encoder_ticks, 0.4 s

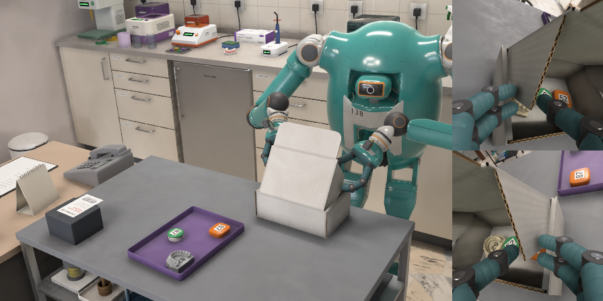R joints 17 39 -9 135 31 -72 137, 470 -199 122, 75 31 -59, 8 -92 -39, 21, tips 0 -19 146, 12 20 147, -12 18 146. L joints 53 41 -50 120 -154 61 -19, 504 0 118, 64 -50 -58, -33 -86 39, 21, tips 0 19 146, 12 -21 147, -12 -18 147. Torso joints 471. Base. Camera 1835 359 853, -80 -43 -41, -45 89 -7
2244,2492,1949,3580,2398,1231,3608,21,0,-19,146,12,20,147,-12,18,146,2651,2514,1475,3411,293,2743,1829,21,0,19,146,12,-21,147,-12,-18,147,471,0,0,2048

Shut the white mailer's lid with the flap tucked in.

2215,2528,2012,3642,2455,1199,3617,20,0,-19,146,12,18,147,-12,18,146,2643,2570,1501,3489,330,2774,1834,20,0,19,146,12,-18,147,-12,-18,147,471,0,0,2048
